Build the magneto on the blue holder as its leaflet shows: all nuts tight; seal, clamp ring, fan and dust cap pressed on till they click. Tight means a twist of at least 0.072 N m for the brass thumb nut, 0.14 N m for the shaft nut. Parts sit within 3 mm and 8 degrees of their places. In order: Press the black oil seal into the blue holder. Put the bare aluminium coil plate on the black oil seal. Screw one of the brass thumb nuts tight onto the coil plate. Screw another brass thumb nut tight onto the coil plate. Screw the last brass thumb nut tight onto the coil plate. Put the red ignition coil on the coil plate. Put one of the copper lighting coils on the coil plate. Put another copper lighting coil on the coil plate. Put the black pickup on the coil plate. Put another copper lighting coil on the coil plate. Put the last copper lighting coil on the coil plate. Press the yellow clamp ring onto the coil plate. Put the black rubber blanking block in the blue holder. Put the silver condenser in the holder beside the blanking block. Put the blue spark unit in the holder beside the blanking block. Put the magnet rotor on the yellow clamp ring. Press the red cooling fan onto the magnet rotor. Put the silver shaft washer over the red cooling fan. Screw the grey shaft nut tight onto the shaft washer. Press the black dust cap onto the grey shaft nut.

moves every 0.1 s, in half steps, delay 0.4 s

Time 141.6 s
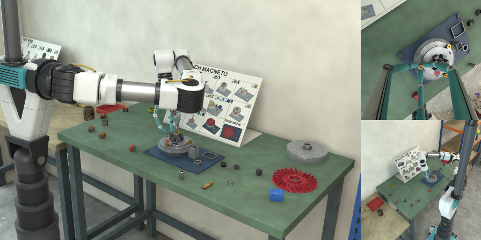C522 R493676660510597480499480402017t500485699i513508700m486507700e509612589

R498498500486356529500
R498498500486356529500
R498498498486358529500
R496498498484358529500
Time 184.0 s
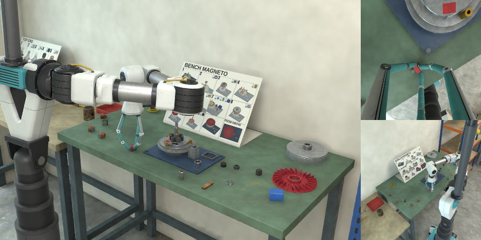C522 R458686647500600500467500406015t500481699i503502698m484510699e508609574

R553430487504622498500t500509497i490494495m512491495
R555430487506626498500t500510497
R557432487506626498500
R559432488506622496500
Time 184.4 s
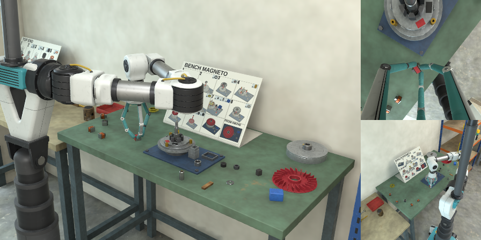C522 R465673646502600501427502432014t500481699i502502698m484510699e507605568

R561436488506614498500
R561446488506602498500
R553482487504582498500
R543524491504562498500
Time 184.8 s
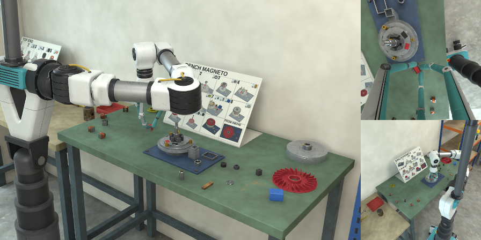C522 R475662644504600503400504499014t500481699i502501698m484510699e505603561

R524564493502538498500
R510580497
R500564498
hold
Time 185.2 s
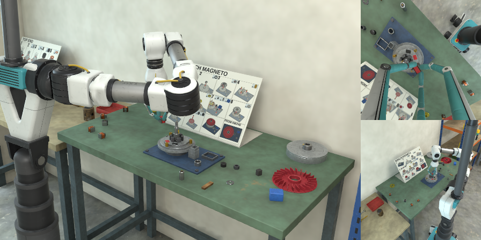C522 R484655642506600503413504549014t500481699i502501698m484510699e504602558

hold
hold
hold
R498502500
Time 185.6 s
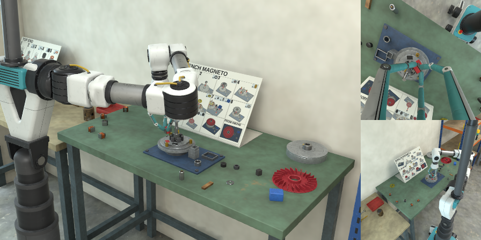C522 R488666641507600503423504563014t500481699i502501698m484510699e502604554

R498506502
R498508502
R498506502i491495496m512490495
R498506500
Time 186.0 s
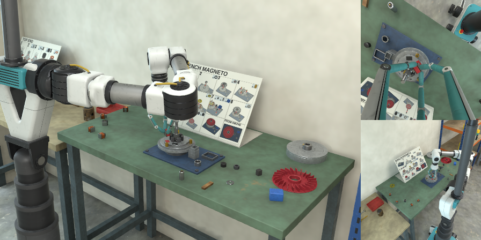C522 R488668642507600503423504563014t500481699i502501698m484510699e502605554

R498510498
R496518498
R496526500
R496524500
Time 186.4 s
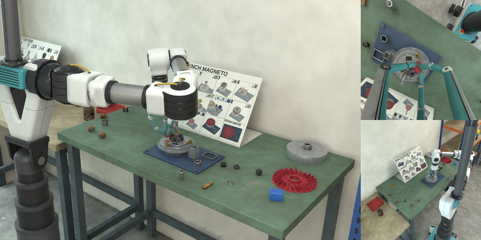C522 R488670642507600503423504563014t500481699i502501698m484510699e502605554

R498516500
hold
hold
hold
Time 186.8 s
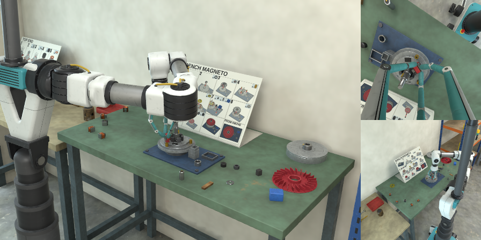C522 R488673642507600503423504563014t500481699i502501698m484510699e502605554

R496500500t500505499i495498499m506495498
R496498500t500500501i500500501m500500501
R494496500t500499500i501500500m499500500
R494496498t500499500i502501500m499501500
R492494498t500498499i502501499m498501499
R492490498t500497500i503502500
R492482498t500492500i511506500m493503500
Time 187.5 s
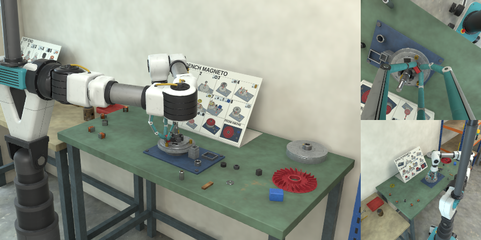C522 R488674642507600503423504563016t500480700i502502699m483511699e502606553

R494474500t500494501i516509501m494503501
R496446500t500497500i515509501m497502501
R494420500500498500500t500502500m501499500e502484502
R480406505498486500500i504502500e507482514
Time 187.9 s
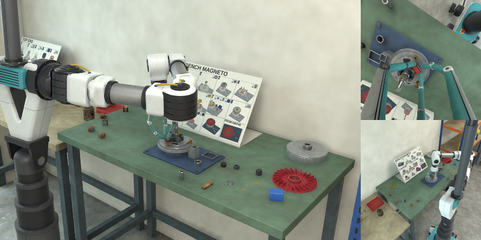C522 R487674641507600503423504563020t500478699i504503698m481512699e502605553

R461412510498470500500m501499500e512480529
R431444520496448500500i501500500e515486547
R406480528494432500500e520490565
R390508535492418500500e523494584
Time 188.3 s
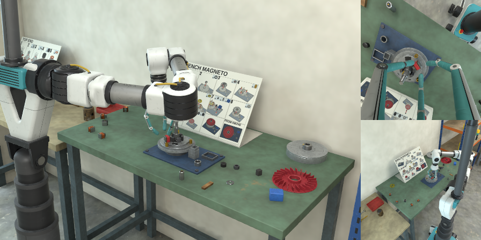C522 R487666641507600503422504563040t500472699i521512699m477514700e502604554

R385522539492408502500e520496595
R387530543494400502500
R389534545494392502500
R391536548494386502500
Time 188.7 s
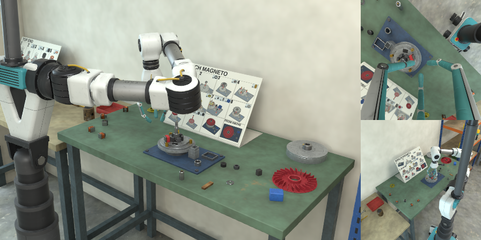C522 R475656645506600503407505536039t500474699i522513699m478513699e506601566

R393536552494382504500
R395538554494382504500e495516624
R398540558496382504500e484516625
R400542560498386502500
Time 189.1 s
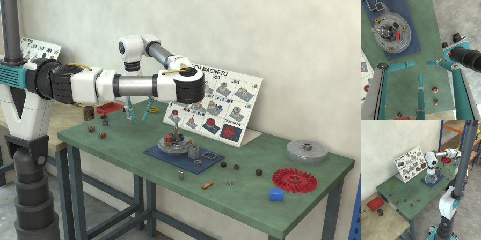C522 R459661651505600502401505485039t500474699i522513699m478513699e509601582

R402544562498392502500
R406546564498400502500
R410548565500408504500
R422556557500414504500
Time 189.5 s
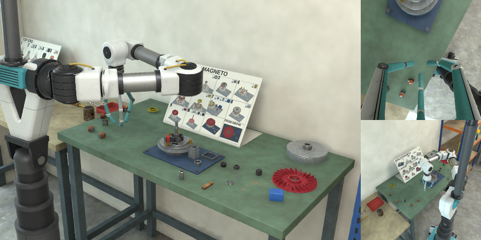C522 R441667660503600500434502425039t500474699i522513699m478513699e508603606

R439558544500424504500
R462542526500448502500
hold
hold
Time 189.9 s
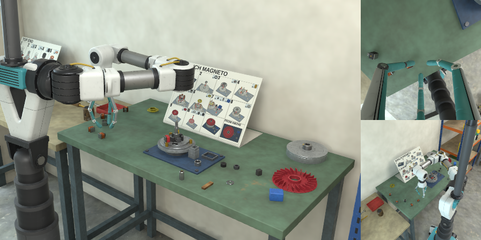C522 R423677673501600500495500400039t500474699i522513699m478513699e499610632

R496500500502498500500
R498498500
hold
R496502498t500505500i496498500m504498500
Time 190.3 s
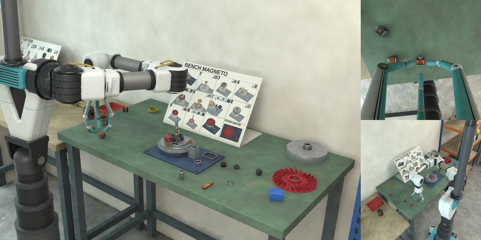C522 R417683677500600499524499403039t500474699i522513699m478513699e496613637

R494512498
R494520496t500505500i496498500m504498500
R494524498t500505500i496498500m504497500
R496518498i496498500m504497500e504504492
Rt500505500i496498500m504497500
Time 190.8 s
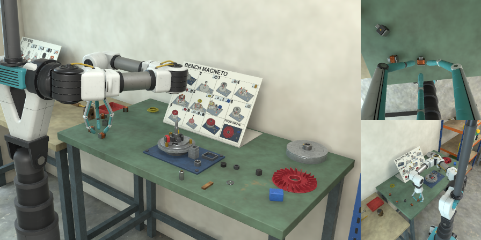C522 R417684677500600500525500403034t500477699i521512699m479512699e496614637

Rt500499500i500499500m504498500
Rm504498500
Rm504498500
R498500500m504498500
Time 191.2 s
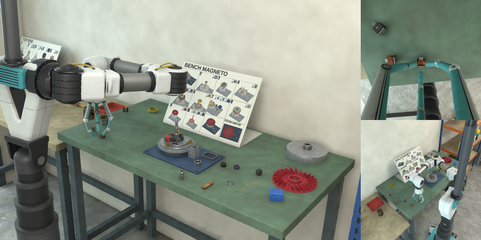C522 R417688677500600500525500403025t500481700i517511700m484509699e496615637

Rt500501500m504498500
Rm504498500
Rm504498500
Rm504498500
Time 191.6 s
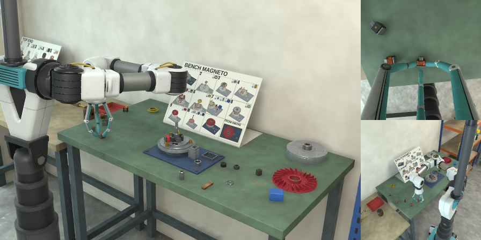C522 R417688677500600500525500403023t500480700i518511700m489506699e496615637

Rm504498500
Rt500503499i496497499m502499499
Rt500508498i491494497m506496497
Rt500511497i487492496m510494495
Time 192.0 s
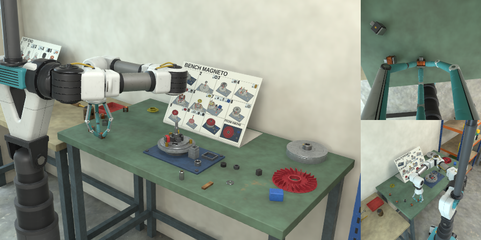C522 R417688677500600500525500403020t500480700i518511700m493504699e496615637

hold
Rt500510497i488491496
R498492498500498500500t500508498i491492497m507496497
R510468493502488500500
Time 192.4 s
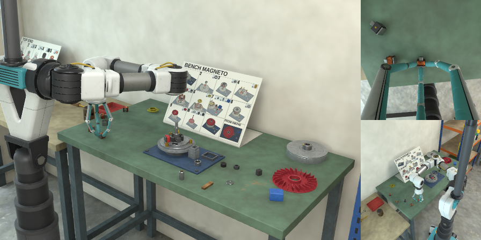C522 R417688677500600500525500403016t500481699i517511700m496502699e496615637

R529438486502478500500
R564418472502464500500
R597412458500452500500
R619418447500440502500
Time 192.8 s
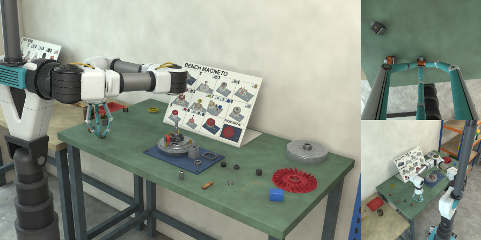C522 R417688677500600500525500403014t500482699i516511700m497502698e496614636

R630422442502434502500i490491496
R632426440502428502500t500509497i488490495m509495496
R634430440504422500500t500511497i487490495m510494496
R634432440502418500500t500511496i486489494m511494495
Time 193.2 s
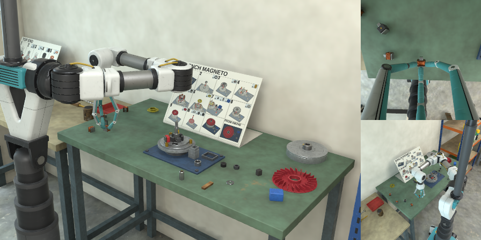C522 R429675672499600501546501411014t500482699i516511700m497502698e504607619

R636434440504416498500e496486337
R636436440504416498500e485484355
R638440440504418498500
R640448438504420498500
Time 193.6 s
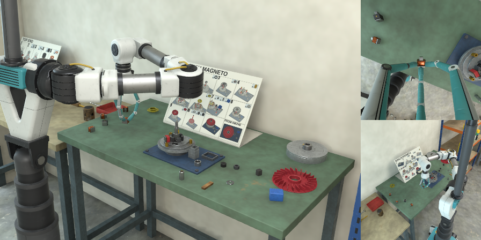C522 R449664664497600502575504434014t500482699i516511699m497502698e509604596

R644460437504426498500
R646476437504432498500
R642498436504438498500
R617534447504448498500
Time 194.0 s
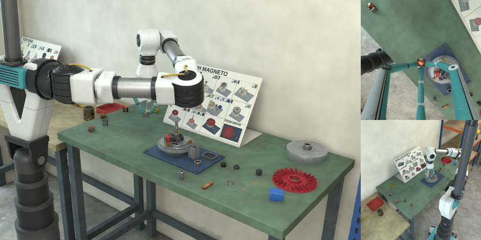C522 R473653654496600504597505476014t500482699i516511699m498502698e507602571

R586570461502458496500
R547594479502474496500
R521598491
R502568496
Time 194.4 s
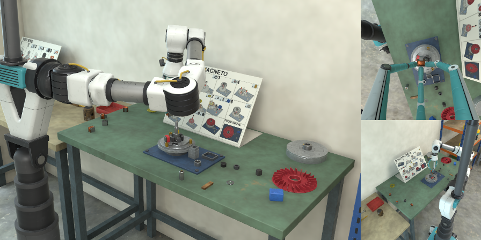C522 R498649643494600505598505517014t500482699i516511699m498502698e503602555

R496534498
hold
R496500500500500500500
hold
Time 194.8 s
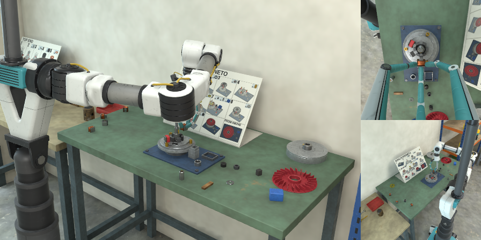C522 R510663638494600505593504535014t500482699i516511699m498502698e500603548

Rt500511497i487488494m510495496
R496498500500498500500
R496502500500496500500
R496506500
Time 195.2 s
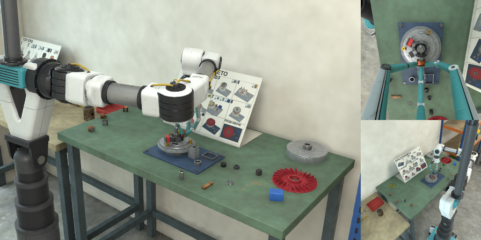C522 R510667638494600505593504536014t500482699i516511699m498502698e499604547

R496506500
R496506500
R496508500
R498514500
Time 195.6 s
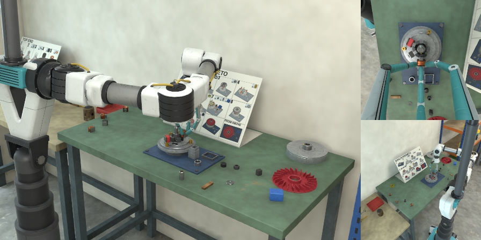C522 R510668638494600505593504537014t500482699i516511699m498502698e499604547

R498524500
R498526500
R496520500
R496510500
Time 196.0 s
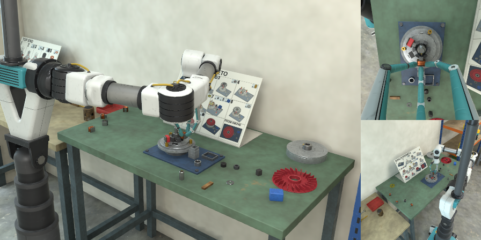C522 R510670638494600505593504537014t500482699i516511699m498502698e499604547

hold
hold
R498500498t500508498i490491496m507496497
R498498498t500503499i496497499m502499499
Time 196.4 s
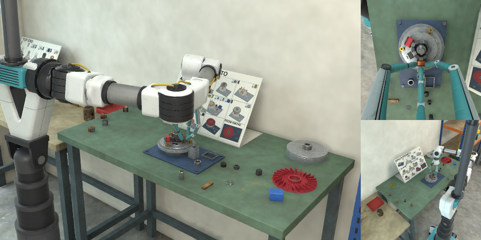C522 R510674638494600505593504537014t500482699i516511699m498502698e499604547

R500496498t500499500i501500500m499500500
R500494498t500499500i501501500m499501500
R500492496t500498500i501501500m498501500
R500490496t500498500i502501500m498501500
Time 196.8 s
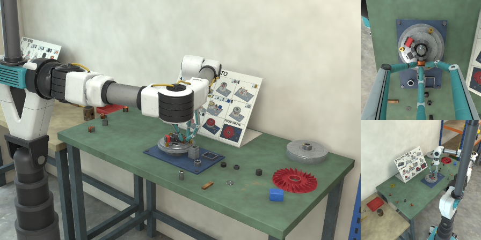C522 R510674638494600505593504537014t500482699i516511699m498502698e499604547

R500484496t500494500i505502500m493504500
R500474498t500493500i507503500m486508501
R500444500t500495500i505502500m484509501
R494414502t500499500i501500500m488507501
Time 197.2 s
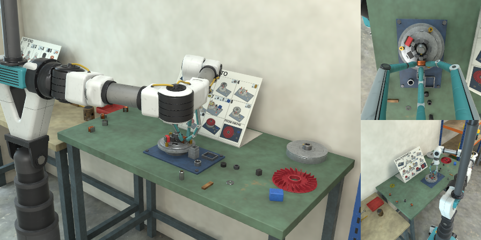C522 R510674638494600505593504537018t500480699i518512699m496503698e499604546

R477396511498512500500i498498500
R453396523498524500500
R417424543496542500500m499500500
R386454561496552500500
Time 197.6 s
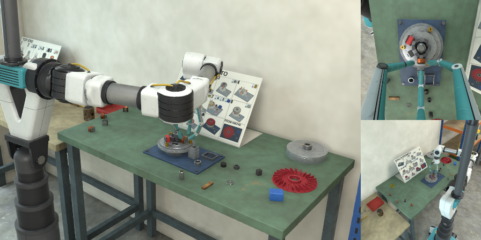C522 R511668637494600505593504537039t500473699i525515699m481511699e499603547

R365486572494562502500e531498580
R359504578494570502500e531496592
R357520576494578502500e526492604
R359528576496582502500
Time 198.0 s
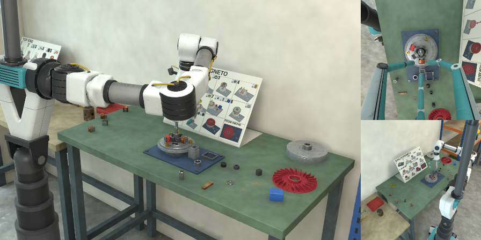C522 R502653642495600505597504522039t500474699i522513699m478513700e503603555

R359534574496588502500
R359540574496592502500
R361542574496594502500e501506642
R361544574496596500500
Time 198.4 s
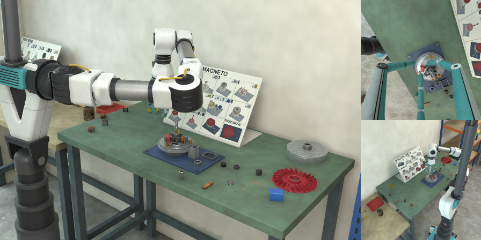C522 R482653653496600503599504487039t500474699i522513699m478513700e507602568

R363544574498594500500
R363548572498592500500
R363550572498588500500
R363552572498582500500e443518649
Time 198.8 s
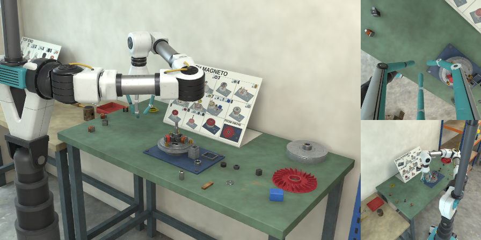C522 R456661668497600502575503434039t500474699i522513699m478513700e508603600

R365552572500576498500
R370554568500570498500
R388558557500566498500
R413558545500560500500
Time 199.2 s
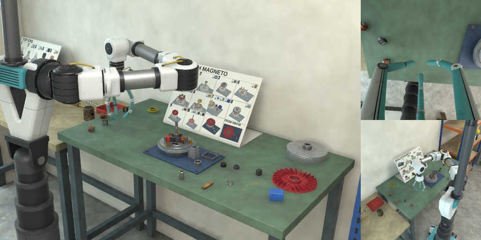C522 R433670680499600500531501405039t500474699i522513699m478513700e501605629

R446540527502542500500
hold
R492504502
hold
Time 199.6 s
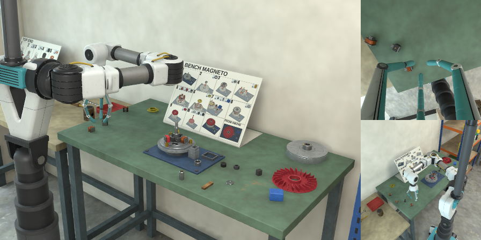C522 R414678691500600499495499400039t500474699i522513699m478513700e490608646

hold
hold
R496508498500502500500t500504500i496498500m505497500e504514500
R494516496500504500500
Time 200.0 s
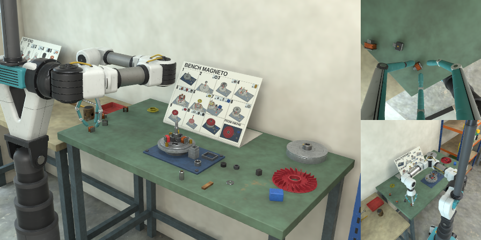C522 R408683694500600500476500403039t500474699i522513699m478513700e485612652

R494524496t500504500i496498500
R496520498t500504500i496498500m505497500
R496514498t500504500i496498500m505497500
Rt500499500i496498500m500500499
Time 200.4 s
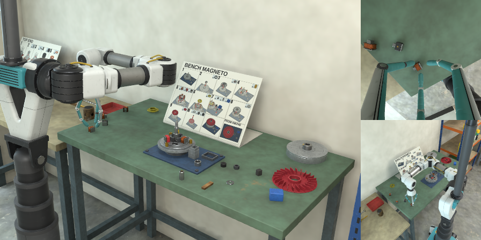C522 R408684694500600500476500403037t500474699i522513699m478512700e486612652

Rt500499500i496497500m499500499
Ri496497500
Ri496497500
Ri496498500
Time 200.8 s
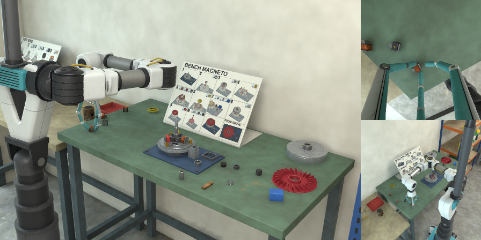C522 R407687694500600500475500403026t500479699i516510699m484510700e486615652

Ri496498500
Ri496498500
Ri496498500
Ri496498500
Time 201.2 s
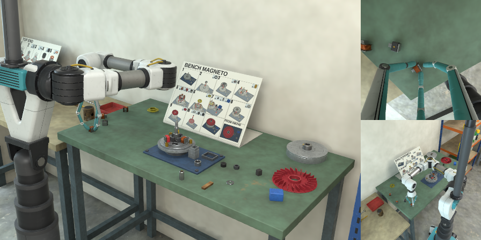C522 R407688694500600500475500403024t500478699i511506699m483510699e486615652

Ri496498500
Rt500502500i498499499m502499500
Rt500506498i494497497m507496498
Rt500510497i490494495m512493496
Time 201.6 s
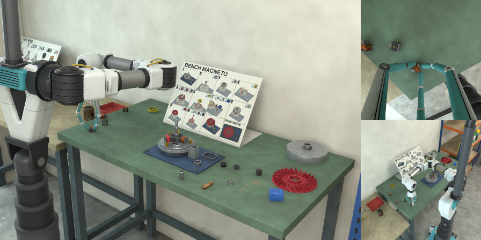C522 R407688694500600500475500403020t500478699i506504699m483510699e486615652

Rt500507498i493496497m509494497
Rt500507499i493495497m509493497
R506482498500498500500
R518454495500490500500t500507498
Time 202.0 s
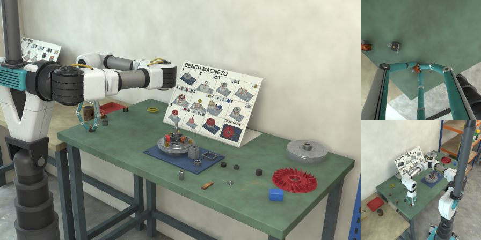C522 R407688694500600500475500403017t500479699i503502699m484510699e486615652

R549430487500482500500t500508498i492496497m509493497
R586422475500474502500
R616426465498468502500
R635432458498464502500i492495496m511492496
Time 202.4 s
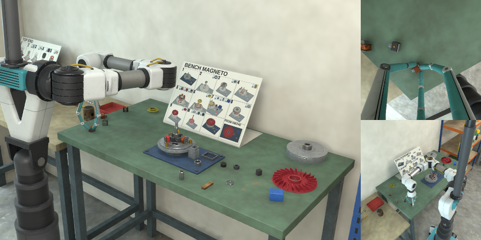C522 R408687694500600500475500403014t500480699i502501698m485510699e486615652

R639436456498460502500t500508497
R641440454500458502500
R641442452500454502500t500509497i491495496
R639444448500452502500
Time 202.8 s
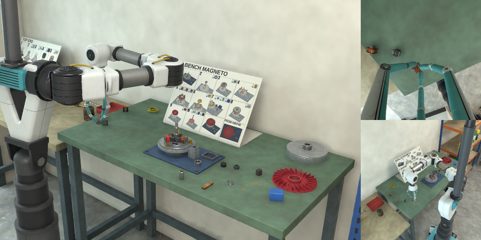C522 R423674690499600500491500400014t500480699i502502698m485510699e498608636

R639446446500450502500t500510498i490494496m513491495
R638448444500448502500e520486371
R638450440500448502500e511486378
R636450436500450502500m512490495
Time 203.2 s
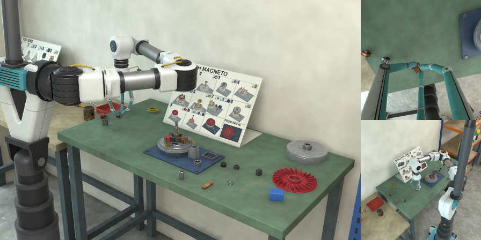C522 R448664682497600500516500401014t500480698i502501698m485510699e507605612

R636454434500452502500
R636458430500454502500
R637468428500458502500
R635478424502462502500
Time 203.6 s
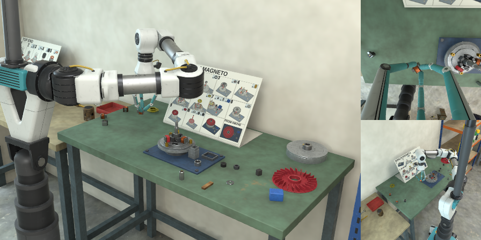C522 R469657674495600499541501409014t500480699i502501698m485510699e509603596

R620508429502466502500
R596548442500470500500
R560580462500478500500
R529598482
